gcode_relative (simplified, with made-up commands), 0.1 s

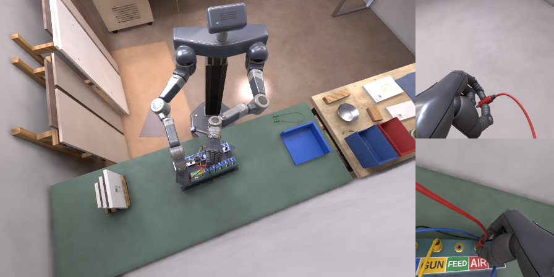R 731 -232 966, 3 22 -98, 99 -12 0, 2, tips 15 33 125, 16 56 127, 7 44 73, -10 41 64, -21 39 58. L 743 -130 1331, 94 -19 -30, -31 -1 -95, 1, tips 18 -35 106, 19 -56 107, 7 -45 63, -10 -43 56, -22 -42 51. Base. Camera 898 -150 2131, -35 4 -94, 7 100 1

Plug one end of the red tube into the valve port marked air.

T1 G91 G1 X0.0 Y0.7 Z-3.4 A0.0 B0.0 C0.0 S0.0
T2 G91 G1 X0.0 Y0.0 Z0.0 A0.0 B0.0 C0.0 S0.0
